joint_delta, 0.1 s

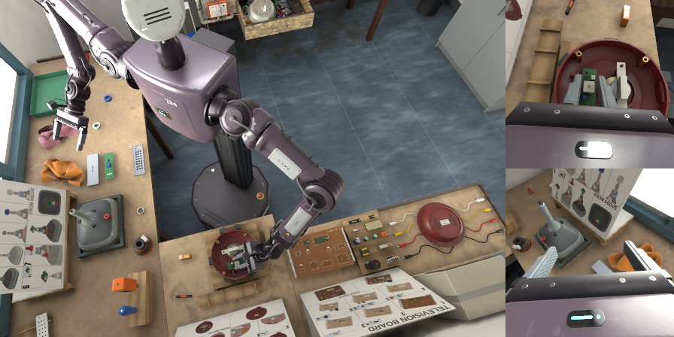R joints 17 124 -89 132 37 -3 -98, 347 -439 305, 82 7 -57, 9 -100 0, 110. L joints 47 77 -116 90 16 18 -122, 382 349 65, 51 -51 -69, -71 -70 0, 26. Torso joints 855. Base. Camera 445 507 1255, -35 -24 -91, -51 86 -3

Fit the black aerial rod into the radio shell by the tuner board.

R500499502499498499501500 L543491521514428486496494 B500500500
